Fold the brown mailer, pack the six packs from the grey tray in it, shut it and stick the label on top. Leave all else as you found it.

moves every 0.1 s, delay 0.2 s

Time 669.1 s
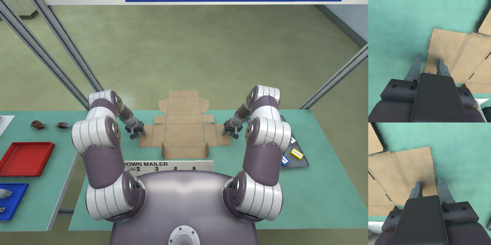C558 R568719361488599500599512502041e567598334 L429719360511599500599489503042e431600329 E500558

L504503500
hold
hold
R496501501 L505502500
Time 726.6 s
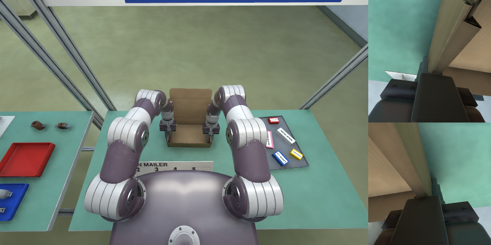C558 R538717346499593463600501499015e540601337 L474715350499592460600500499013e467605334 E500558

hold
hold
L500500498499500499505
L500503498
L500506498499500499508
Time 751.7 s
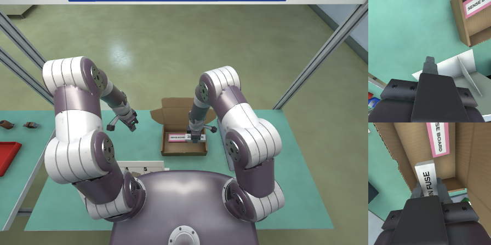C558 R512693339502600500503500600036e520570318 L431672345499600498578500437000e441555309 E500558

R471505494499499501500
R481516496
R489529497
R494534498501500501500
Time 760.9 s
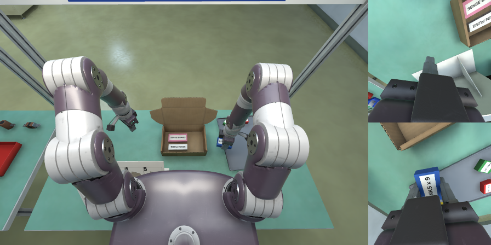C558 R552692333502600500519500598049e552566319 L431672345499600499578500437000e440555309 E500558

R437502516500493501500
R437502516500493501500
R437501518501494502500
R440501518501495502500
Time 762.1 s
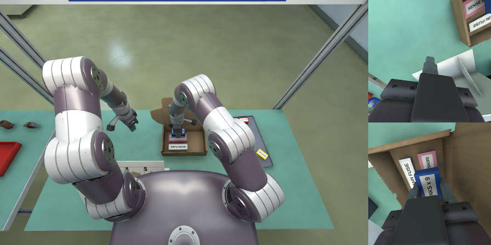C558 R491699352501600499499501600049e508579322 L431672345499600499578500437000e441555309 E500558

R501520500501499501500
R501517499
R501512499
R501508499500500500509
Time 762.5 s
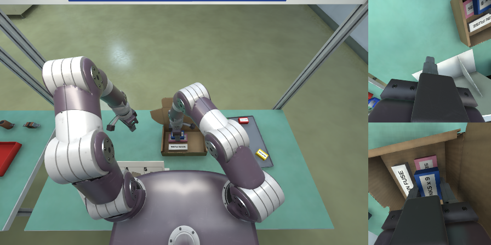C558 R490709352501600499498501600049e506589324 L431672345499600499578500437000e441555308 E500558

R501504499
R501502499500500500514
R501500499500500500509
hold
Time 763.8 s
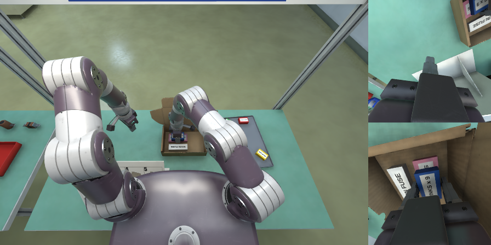C558 R490713352501600499498501600059e506594325 L431672345499600499578500437000e441555308 E500558

R501492499
R501484499
R501476499
R501470499
R503469498
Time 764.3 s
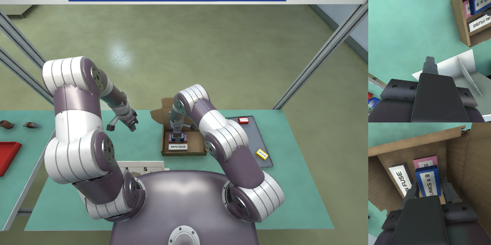C558 R490711352501600499498501600059e506591325 L431672345499600498578500437000e441555308 E500558

R506471498500500500504
R519480496
R533489493500500500497
R548493492
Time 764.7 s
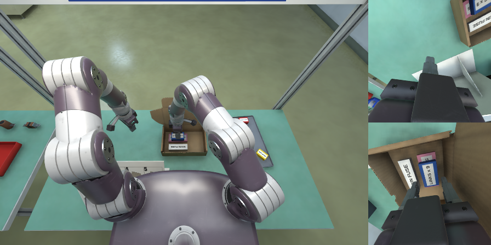C558 R491697352501600500498500600063e509579322 L431672345499600498578500437000e441555309 E500558

R559495491
R564496491
R566497491
R566497494
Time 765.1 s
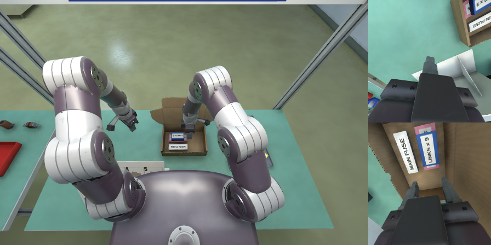C558 R510694349500600500498500600060e521572324 L431672345499600498578500437000e441555309 E500558

R566498497
R567498501500499498505
R565499504
R560499512
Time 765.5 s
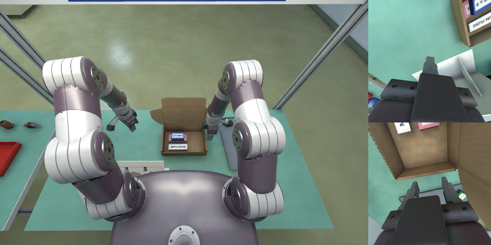C558 R538692347499600500498500600060e540568326 L431672345499600499578500437000e440555309 E500558

R555501520500500499497
R551504529501500498500
R549507535502499497500
R547509539504499497500
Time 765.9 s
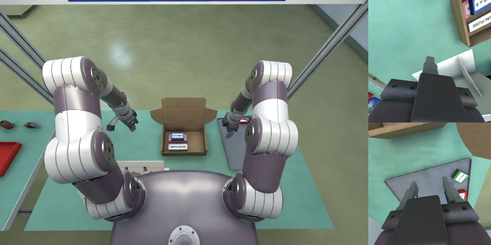C558 R564693353500600500497500600064e559570327 L431672345499600499578500437000e440555309 E500558

R546511541504499497500
R543513540504499497500
R539513538505498497500
R532510533
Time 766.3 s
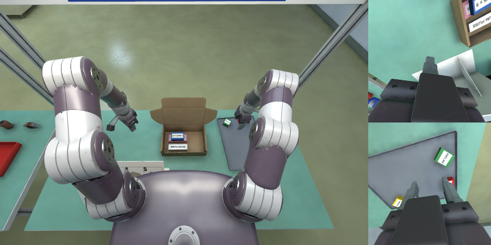C558 R584697369502600503496497600062e570581330 L431672345499600499578500437000e440555308 E500558

R525507525504499498500
R514504514
hold
hold
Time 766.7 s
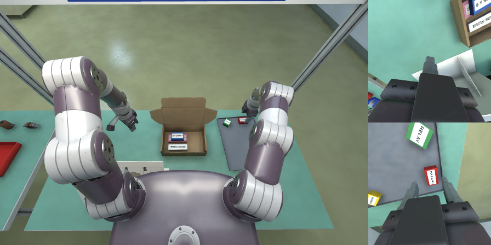C558 R598702383504600508493492599062e576596332 L431672344499600499578500437000e440555308 E500558

R499499500
hold
R500501500
R501507501498501501500
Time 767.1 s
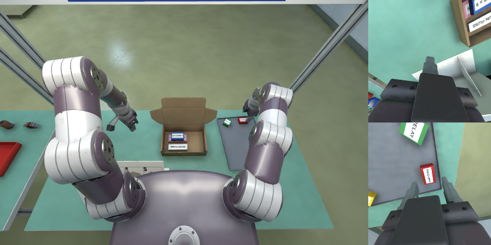C558 R600702385505599509493491599062e577597332 L431672345499600499578500437000e440555308 E500558

R502515502496502502500
R502520501
R501519501499500500500
R500518500499500500500
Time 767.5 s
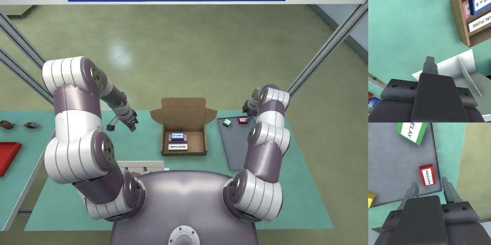C558 R600706385503600506495494600062e577604333 L431672345499600499578500437000e440555308 E500558

R500516499500500500490
R500510498
R500504499
hold
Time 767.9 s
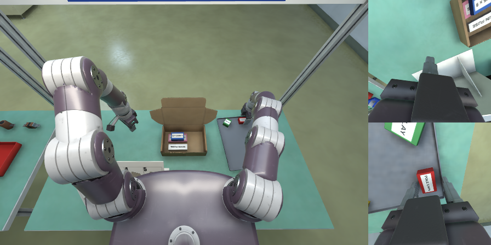C558 R601715386503600504495496600061e577614333 L431672344499600499578500437000e440555308 E500558

R499499499
R499499499500500500481
hold
hold
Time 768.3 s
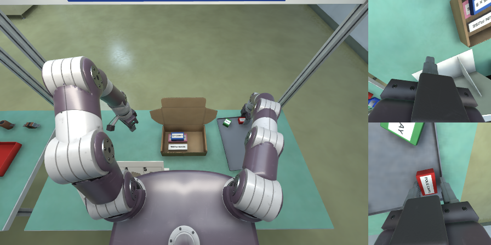C558 R601716386503600504495496600052e577616333 L431672345499600499578500437000e440555308 E500558

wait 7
R498499498
hold
hold
hold
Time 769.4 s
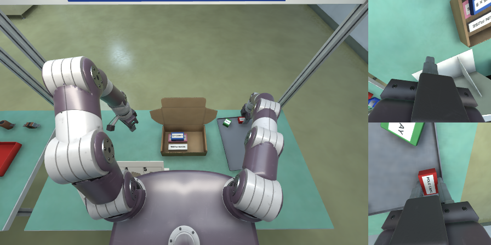C558 R600716386503600504495496600039e577616333 L431672345499600499578500437000e440555308 E500558

R499489499502500499500
R499479499503500499500
R500473499504500499500
R499473497504500499500
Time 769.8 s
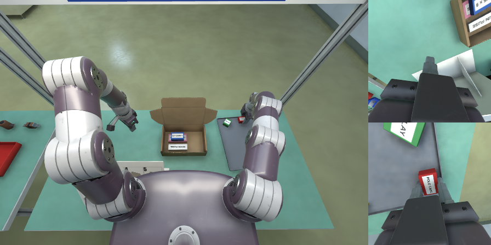C558 R600713386504600506495494600039e577613333 L431672344499600498578500437000e440555308 E500558

R494475492501501499500
R487478485498501501500
R476480475496501502500
R466480465495501502500
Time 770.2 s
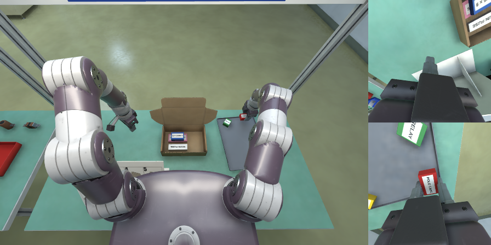C558 R599704385505599510495490599039e576598332 L431672345499600498578500437000e440555308 E500558

R459482458495500502500
R454484455495500502500
R450487456496501502500
R449489457496501502500
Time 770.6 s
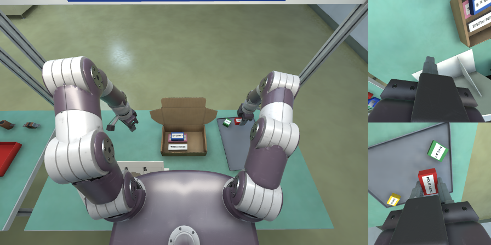C558 R584695369503600505496495600039e570581329 L431672345499600498578500437000e440555308 E500558

R449493462
R447497467
R444499472498500501500
R440500476
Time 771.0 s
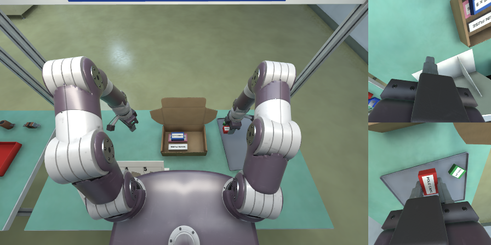C558 R562691352502600501498499600039e558569325 L431672345499600498578500437000e440555309 E500558

R438501478499501500500
R438502480
R442503483
R449503486
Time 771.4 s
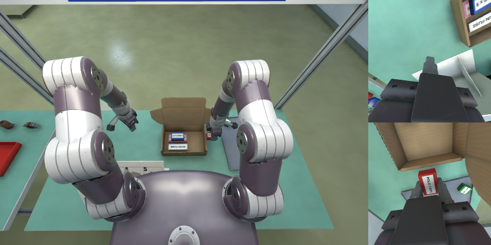C558 R537691342504600500499500600039e540566323 L431672345499600498578500437000e440555308 E500558

R464506489
R477510492
R486521496
R493531497
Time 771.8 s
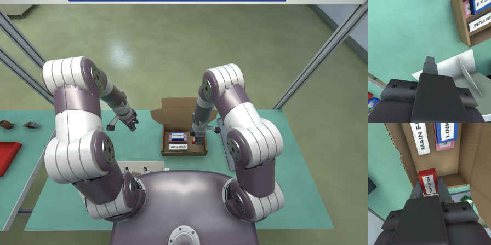C558 R518693337503600500499500600039e524568319 L431672345499600499578500437000e441555309 E500558

R497534499
R499532499
R500527499
R501521499e497521506 Le500501500
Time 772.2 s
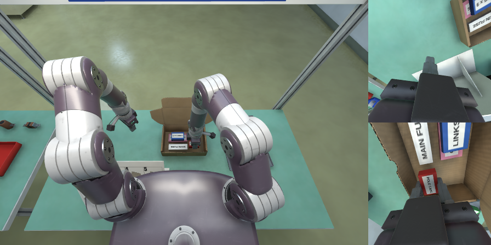C558 R515706336503600499499501600039e519578323 L431672345499600499578500437000e441555308 E500558

R501514499e498515504
R500510499501500500514e499510502
Re499505501
R501501500500500500486
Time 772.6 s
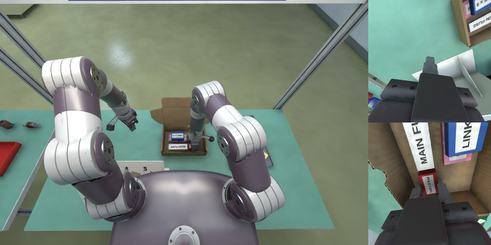C558 R515714336503600500499501600041e518587325 L431671345499600499578500437000e441554308 E500558

hold
R501500498
R500499499500500500497
hold
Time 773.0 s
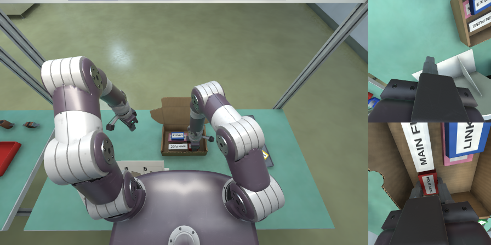C558 R515715336503600499499501600040e518588326 L431671345499600499578500437000e441555308 E500558

hold
R501500499500500500510
hold
hold
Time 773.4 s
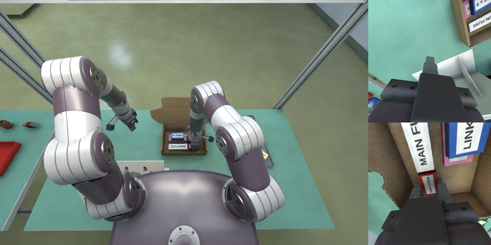C558 R515715336503600499499501600039e517588326 L431671345499600499578500437000e441555308 E500558

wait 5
R502499499
hold
hold
hold
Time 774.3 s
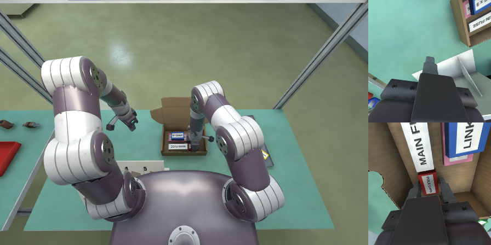C558 R515715336503600499499501600049e518588326 L431671345499600499578500437000e441555308 E500558

R501493498
R501485498
R501475499
R501468498500500501500
R502464498
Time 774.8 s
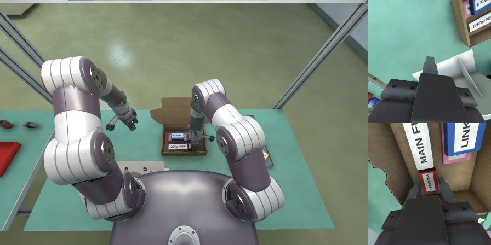C558 R515711336503600499499501600049e518585326 L431671345499600498578500437000e441555308 E500558

R506465497500501502504
R521476496500503501500
R538486496500505500503
R554492494499506500500
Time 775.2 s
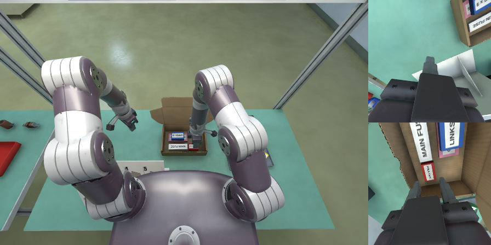C558 R516697336501600500499500600053e520570324 L431671345499600498578500437000e441555308 E500558

R564494493499506500504
R568495493500507500500
R569496494500508499500
R566497494500509498500
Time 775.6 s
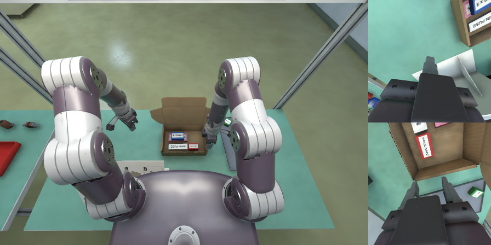C558 R537692334500600499507501600060e538566325 L431671345499600498578500437000e441555308 E500558

R564498494500511498500
R564502495500514499500
R566506495499517499505
R567508495499520499500
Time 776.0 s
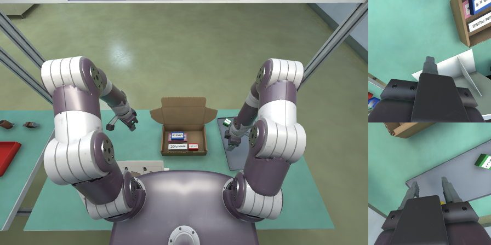C558 R565692331500600500521500598060e562565322 L431671345499600499578500437000e440555308 E500558

R567510496500522499500
R562510496500522500497
R558510496500520500500
R548509495500517499500
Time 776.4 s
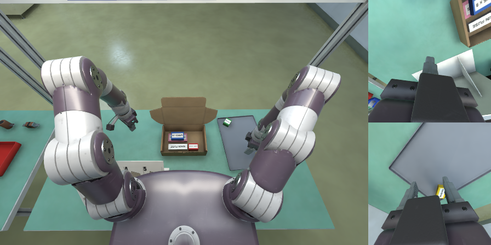C558 R588696328500600499544501590065e585570318 L431671345499600498578500437000e440555308 E500558

R537508496500514498500
R521504497500508498500
hold
hold
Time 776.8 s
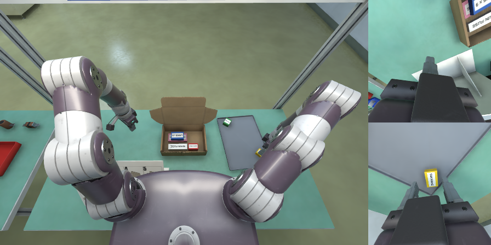C558 R612701327499600499568501573062e598577313 L431671345499600499578500437000e440555308 E500558

hold
hold
hold
R499499500
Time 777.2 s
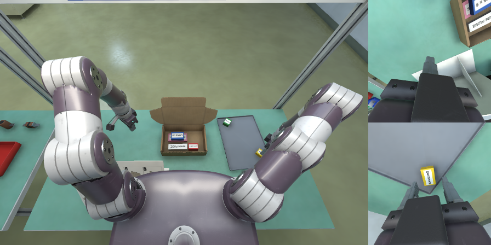C558 R614701326500600499570501571062e599577312 L431671345499600498578500437000e440555308 E500558

hold
hold
hold
R500507499501501500500
R501516499
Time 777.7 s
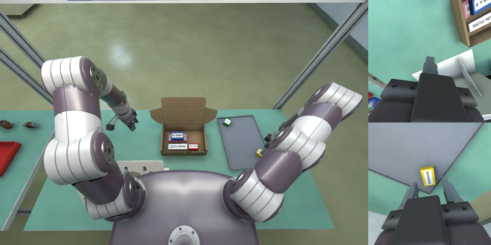C558 R614701327500600499570501572062e598577312 L431671345499600499578500437000e440555308 E500558

R501521499500501500500
R500521499
R500522499
R499521499500500500490
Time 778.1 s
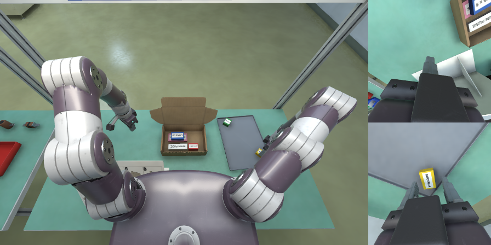C558 R615708327500600499571501570062e600583313 L431671345499600499578500437000e440555308 E500558

R499513498
R499506499
hold
hold
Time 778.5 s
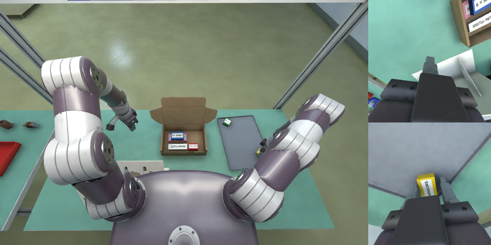C558 R615716326500600498571501570052e602591315 L431671345499600499578500437000e440555308 E500558

R499499499
R499499499501500500481
hold
R500499499
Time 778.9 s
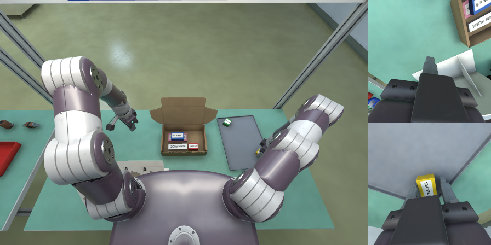C558 R615717327500600499571501570052e602592315 L431671345499600499578500437000e440555308 E500558

hold
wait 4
R499489499
R499479499
R499474499
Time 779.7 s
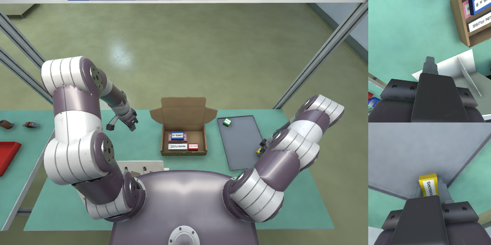C558 R615717327500600499571501570039e602592315 L431671345499600499578500437000e440555308 E500558

R498474499
R491475501499497500500
R482478504499493500500
R467480508500488500500
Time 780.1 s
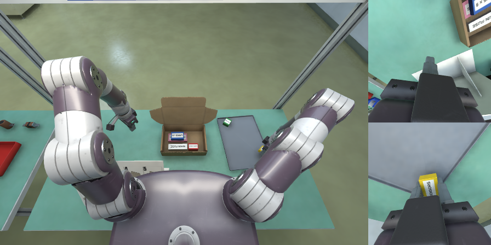C558 R614707327500600500571500570039e600582313 L431671345499600498578500437000e440555308 E500558

R452481512500483500500
R442483514500480500500
R437484515500478501500
R435487515500479501500
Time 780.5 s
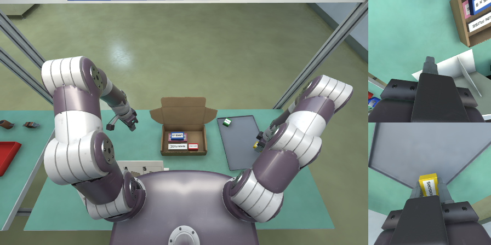C558 R601698330501600499558500582039e589573317 L431671345499600498578500437000e440555308 E500558

R435490515500480501500
R436493515500483501500
R436497514500485501500
R436499514500488501500
